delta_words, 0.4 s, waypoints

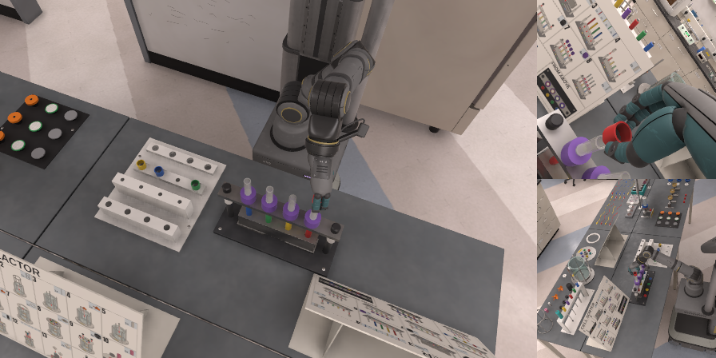R 119 709 364, 0 100 1, -13 1 -99, 19, tips 13 22 104, 21 54 105, 6 54 105. Base. Camera 990, 2 86 50, 100 -2 0

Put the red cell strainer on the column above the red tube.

R left 1 down 8 away 1 tipnear 1 tipleft 1 close 15t500507499i499497499m500496498 B500500500
